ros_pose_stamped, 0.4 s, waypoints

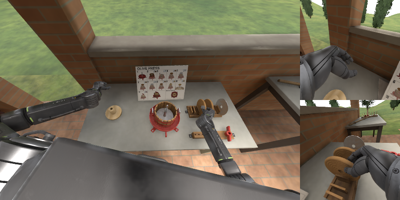R 554 -309 120, 74 18 -64, 23 -97 0, 8, tips 13 28 104, 19 48 105, 5 48 105, -8 33 53, -18 33 48. L 497 381 280, 70 -29 -66, -44 -89 -7, 26, tips 13 -20 104, 18 -59 106, 4 -58 105, -10 -59 102, -23 -60 91. Base. Camera 122 15 775, 54 11 -83, 20 -98 0
right_pose: {position: {x: 0.5539, y: -0.3089, z: 0.1196}, orientation: {x: -0.901, y: -0.104, z: -0.418, w: 0.049}}
right_gripper: {position: 0.0078}
right_thumb: {thumb_x: 0.0126, thumb_y: 0.0278, thumb_z: 0.1038}
right_index: {index_x: 0.0195, index_y: 0.0481, index_z: 0.1052}
right_middle: {middle_x: 0.0047, middle_y: 0.0483, middle_z: 0.1046}
right_ring: {ring_x: -0.0080, ring_y: 0.0334, ring_z: 0.0530}
right_little: {little_x: -0.0175, little_y: 0.0331, little_z: 0.0478}
left_pose: {position: {x: 0.4968, y: 0.3814, z: 0.2800}, orientation: {x: 0.883, y: -0.221, z: 0.410, w: 0.061}}
left_gripper: {position: 0.0261}
left_thumb: {thumb_x: 0.0129, thumb_y: -0.0199, thumb_z: 0.1043}
left_index: {index_x: 0.0178, index_y: -0.0587, index_z: 0.1056}
left_middle: {middle_x: 0.0037, middle_y: -0.0584, middle_z: 0.1050}
left_ring: {ring_x: -0.0102, ring_y: -0.0586, ring_z: 0.1018}
left_little: {little_x: -0.0227, little_y: -0.0603, little_z: 0.0915}
base: {forward: 0.0000, left: 0.0000, turn_left: 0.000}

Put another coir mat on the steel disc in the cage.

right_pose: {position: {x: 0.5537, y: -0.3087, z: 0.1852}, orientation: {x: -0.901, y: -0.104, z: -0.419, w: 0.050}}
right_gripper: {position: 0.0000}
right_thumb: {thumb_x: 0.0148, thumb_y: 0.0462, thumb_z: 0.0966}
right_index: {index_x: 0.0184, index_y: 0.0373, index_z: 0.1013}
right_middle: {middle_x: 0.0048, middle_y: 0.0384, middle_z: 0.1008}
right_ring: {ring_x: -0.0080, ring_y: 0.0335, ring_z: 0.0514}
right_little: {little_x: -0.0177, little_y: 0.0331, little_z: 0.0452}
left_pose: {position: {x: 0.4963, y: 0.3815, z: 0.2802}, orientation: {x: 0.883, y: -0.221, z: 0.410, w: 0.061}}
left_gripper: {position: 0.0262}
left_thumb: {thumb_x: 0.0128, thumb_y: -0.0200, thumb_z: 0.1043}
left_middle: {middle_x: 0.0041, middle_y: -0.0582, middle_z: 0.1053}
left_little: {little_x: -0.0226, little_y: -0.0596, little_z: 0.0912}
base: {forward: 0.0001, left: 0.0000, turn_left: 0.000}
